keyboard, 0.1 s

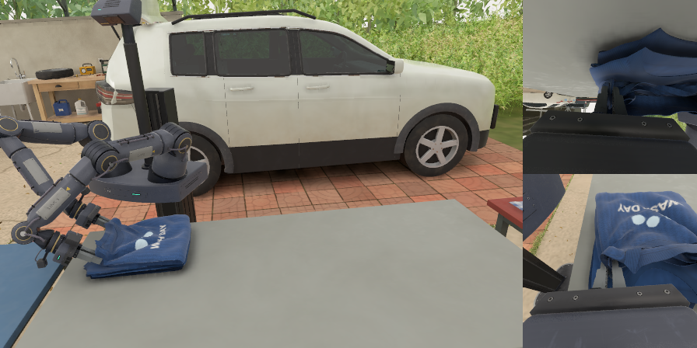R -591 680 1220, 82 57 7, 13 -7 -99, 8. L -564 681 1014, 80 57 15, -14 -7 99, 8. Base. Camera 747, -2 38 93, 100 5 0

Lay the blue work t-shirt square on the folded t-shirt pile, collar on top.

R> w2 z16 L> s2 z28
